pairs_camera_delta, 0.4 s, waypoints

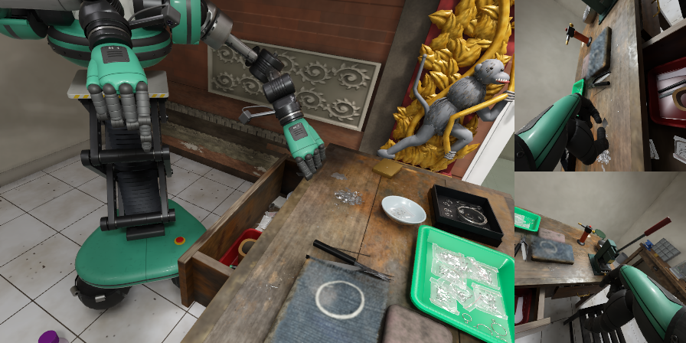R -181 -57 448, 3 89 45, 42 39 -82, 44, tips 15 4 125, 15 83 126, 6 43 75, -10 40 66, -21 39 60. L 123 9 709, 32 74 59, -21 -56 80, 1, tips 18 -34 106, 18 -57 108, 6 -44 67, -10 -42 60, -21 -40 55. Camera 461, 8 -84 -53

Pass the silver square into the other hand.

R: position x=+72 y=+0 z=+33 rotation rx=-7.5 ry=-4.2 rz=-12.0 grip=-23 thumb thumb_x=+0 thumb_y=+15 thumb_z=-1 index index_x=+0 index_y=-20 index_z=+0 middle middle_x=+0 middle_y=+1 middle_z=+1 ring ring_x=+0 ring_y=-1 ring_z=+1 little little_x=+0 little_y=+0 little_z=+0 | L: position x=-9 y=-19 z=-58 rotation rx=-2.5 ry=+2.8 rz=+16.4 grip=-1 thumb thumb_x=+0 thumb_y=-3 thumb_z=-1 index index_x=+1 index_y=+3 index_z=-1 middle middle_x=+0 middle_y=+0 middle_z=+0 ring ring_x=+0 ring_y=+0 ring_z=+0 little little_x=+0 little_y=+0 little_z=-1
